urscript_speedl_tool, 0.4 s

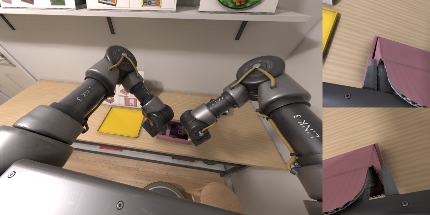R 177 567 328, 12 80 59, 96 5 -27, 22. L -8 568 368, 13 80 59, 99 -4 -16, 2. Base. Head 11 49. Camera 700, 0 75 66, 100 0 0

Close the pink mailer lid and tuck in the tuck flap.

speedl(in_tool([-0.001, 0.053, -0.100, 0.35, -0.07, 0.29]), a=5) # right
rq_move(204) # right
speedl(in_tool([0.001, 0.000, -0.001, 0.00, 0.00, 0.00]), a=5) # left
rq_move(255) # left
set_base([0.000, 0.000, 0.000])
set_head([0.00, 0.00])
